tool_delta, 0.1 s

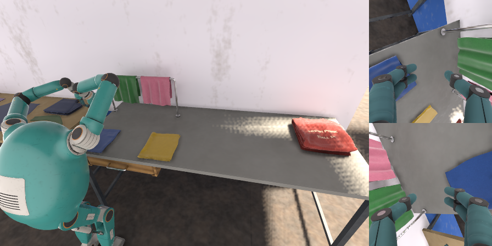R -609 646 1223, 33 84 43, -52 54 -66, 55, tips 0 -37 145, 12 35 147, -12 35 147. L -754 649 1338, 33 84 43, 52 -54 66, 55, tips 0 37 145, 12 -35 147, -12 -35 146. Base. Camera 1683, -3 55 83, 100 6 0

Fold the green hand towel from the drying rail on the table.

R501471506510494493501t500500500i500500500m500500500 L498517498491505493501t500500500i500500500m500500500
